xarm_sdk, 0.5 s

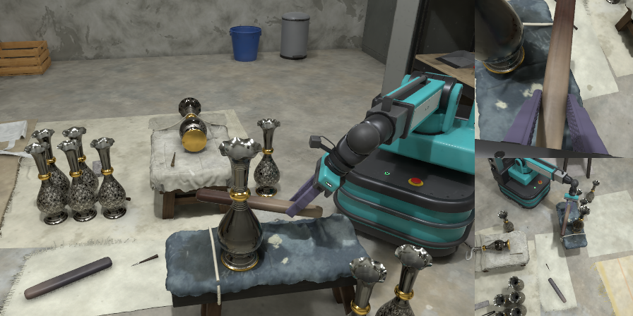R 701 -154 373, 21 -53 -82, -93 -37 0, 37. Camera 1515 261 1023, -70 -52 -48, -59 81 0
arm.set_servo_cartesian([700.5, -153.6, 373.1, 179.9, -34.5, -68.2])
arm.set_gripper_position(249)

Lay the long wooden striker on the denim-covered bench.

arm.set_servo_cartesian([678.5, -86.7, 326.8, 179.2, -34.3, -59.6])
arm.set_gripper_position(187)
